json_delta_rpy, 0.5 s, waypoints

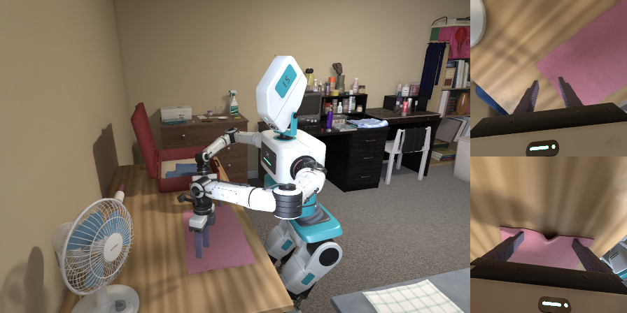R 411 -188 19, -1 42 -91, -100 -2 0, 128. L 483 265 95, 5 -5 -100, -47 -88 2, 52. Base. Camera 546 1185 783, -19 -92 -34, -98 21 -2

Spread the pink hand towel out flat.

{"right": {"position": {"x": 1.1, "y": -90.2, "z": 3.3}, "rotation": {"roll": -0.3, "pitch": 0.1, "yaw": 0.0}}, "left": {"position": {"x": 27.8, "y": -98.9, "z": -18.4}, "rotation": {"roll": 1.0, "pitch": -0.8, "yaw": 29.0}}}
